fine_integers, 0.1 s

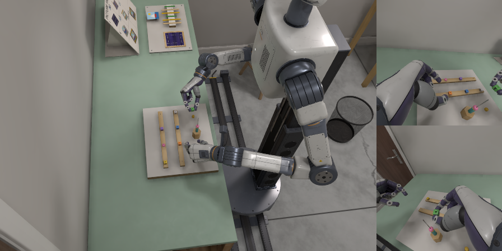R 361 -40 197, -7 76 -64, 100 9 0, 1, tips 16 36 124, 17 59 125, 6 45 63, -10 43 56, -22 42 51. L 381 132 191, 8 -74 -67, -100 -10 -1, 20, tips 15 -23 125, 15 -72 126, 6 -43 74, -10 -40 66, -21 -39 60. Base. Camera 541 828 1388, -10 -55 -83, -99 14 3
36061,-4032,19704,-16132,-17653,-7555,122,1566,3589,12366,1702,5924,12501,624,4496,6280,-982,4263,5598,-2194,4174,5073,38075,13223,19105,18229,-16556,8150,1981,1541,-2272,12456,1526,-7165,12572,607,-4341,7415,-996,-4013,6599,-2128,-3936,5958,0,0,0

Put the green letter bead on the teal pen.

34790,-3420,19603,-16051,-17722,-7518,0,1666,4389,12166,1702,5124,12301,617,4498,6348,-990,4206,5667,-2162,4175,5061,38094,13217,19110,18235,-16555,8150,1942,1529,-2300,12451,1512,-7133,12570,571,-4389,7403,-1000,-4002,6594,-2102,-3947,5960,-1,5,0
